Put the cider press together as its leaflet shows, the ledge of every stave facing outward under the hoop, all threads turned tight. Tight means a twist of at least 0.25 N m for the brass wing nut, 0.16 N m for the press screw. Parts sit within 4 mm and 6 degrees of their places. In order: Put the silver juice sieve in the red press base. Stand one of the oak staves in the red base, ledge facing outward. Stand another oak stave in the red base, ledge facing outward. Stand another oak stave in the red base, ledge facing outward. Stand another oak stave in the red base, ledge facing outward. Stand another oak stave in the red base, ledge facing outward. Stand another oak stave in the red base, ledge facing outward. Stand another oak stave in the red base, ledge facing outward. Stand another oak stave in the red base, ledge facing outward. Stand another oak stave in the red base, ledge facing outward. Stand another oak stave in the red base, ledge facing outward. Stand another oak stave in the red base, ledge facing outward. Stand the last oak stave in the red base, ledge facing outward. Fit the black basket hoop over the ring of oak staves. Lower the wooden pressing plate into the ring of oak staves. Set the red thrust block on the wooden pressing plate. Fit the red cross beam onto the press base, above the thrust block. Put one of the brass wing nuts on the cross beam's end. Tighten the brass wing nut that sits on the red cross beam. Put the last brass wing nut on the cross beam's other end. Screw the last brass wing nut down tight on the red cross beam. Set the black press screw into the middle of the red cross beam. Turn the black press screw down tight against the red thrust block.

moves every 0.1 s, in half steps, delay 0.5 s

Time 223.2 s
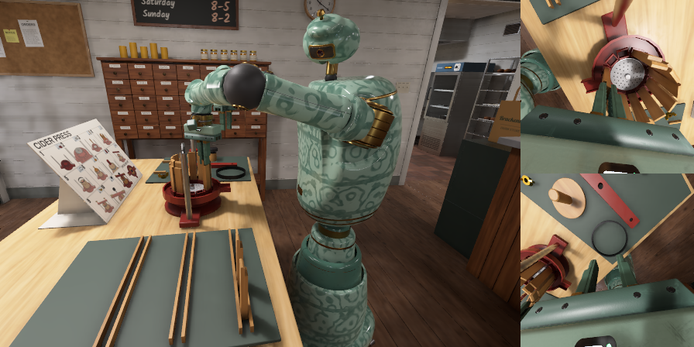C521 R462556533500600500548500588034e508503590 L454568452500600500406500534006e492504391

L503488501
L503460498
L506442484500496500504
L522454445500490500500
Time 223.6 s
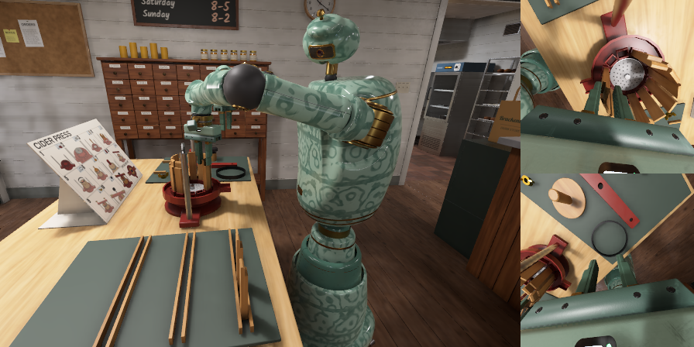C521 R462556533500600500548500588034e508503590 L454568452499600500406499534022e492504390

L535476411499486498500
L544496391499482498500
L548506386499480498500
L548508386499480498500
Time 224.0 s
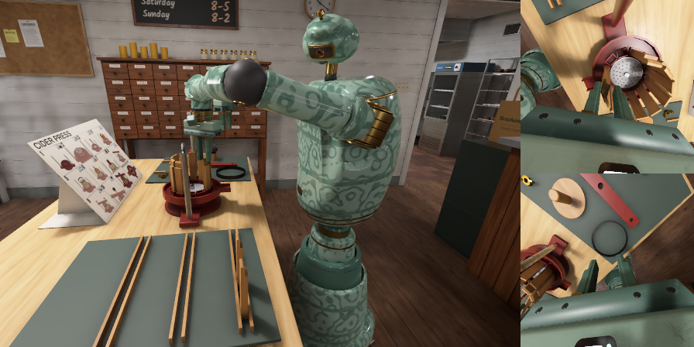C521 R462556533500600500548500588034e508503590 L455561451499600500406499533026e494500389

L547508384499480498500
L549510383499480498500
L549510383499480498500
L547512384499480498500
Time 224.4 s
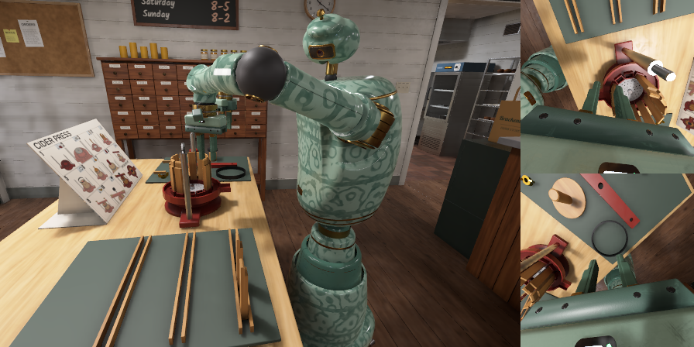C521 R462556533500600500548500588034e508503590 L463559428499600500402499521026e504498368

L547510384499480498500
L549510383499480498500
L547510384497480499500
L547512384497482499500
